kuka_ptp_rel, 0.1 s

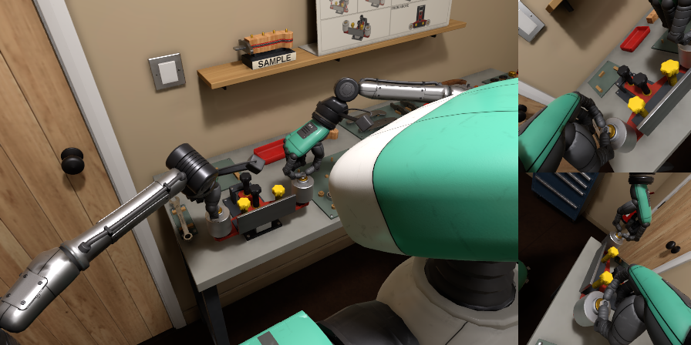R joints 116 51 -99 104 123 -61 -38, 474 -87 135, 0 0 -100, 11 99 0, 1, tips 18 34 106, 18 58 108, 7 43 64, -10 41 57, -22 41 52. L joints 123 61 -102 126 76 -66 53, 476 137 135, 0 -1 -100, -96 28 0, 1, tips 17 -35 105, 18 -59 107, 6 -44 67, -10 -41 60, -22 -41 54. Torso joints 220. Base. Camera -24 263 627, 71 -34 -62, -46 -88 -5

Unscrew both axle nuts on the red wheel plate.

R: PTP_REL {A1 -2.16, A2 -3.55, A3 2.18, A4 -5.25, A5 2.60, A6 -6.99, A7 -10.08}
R: GRIP(0.0)
R: SET_middle({middle_x 0.0, middle_y 1.0, middle_z -0.2})
L: PTP_REL {A1 0.07, A2 -4.07, A3 0.33, A4 -0.79, A5 -0.76, A6 -7.55, A7 12.37}
L: GRIP(0.0)
L: SET_thumb({thumb_x 0.5, thumb_y -1.0, thumb_z -0.5})
L: SET_middle({middle_x 0.0, middle_y 0.7, middle_z -1.1})
